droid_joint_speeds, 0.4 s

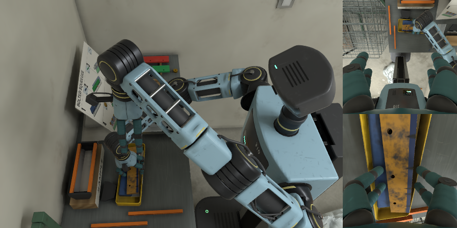R joints 71 15 -87 56 -99 86 39, 532 -108 47, -17 -1 -99, -98 -3 17, 59, tips 19 -38 131, 19 37 131, -19 38 131, -19 -38 131. L joints 138 -6 -112 34 -41 115 -48, 475 17 544, 0 0 -100, 0 -100 0, 112, tips 19 66 131, 19 -66 131, -19 -66 131, -19 66 131. Torso joints 787. Base. Camera 399 420 1125, -3 -61 -80, -100 4 1

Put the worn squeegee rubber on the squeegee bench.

[-0.01, -0.05, -0.01, -0.05, 0.00, -0.01, 0.01, 0.47, 0.000, 0.000, 0.000, 0.000, 0.000, 0.000, 0.000, 0.000, 0.000, 0.000, 0.000, 0.000, 0.00, -0.01, 0.00, -0.02, 0.00, 0.00, -0.01, 0.00, 0.000, 0.000, 0.000, 0.000, 0.000, 0.000, 0.000, 0.000, 0.000, 0.000, 0.000, 0.000, 0.000, 0.000, 0.000, 0.000]
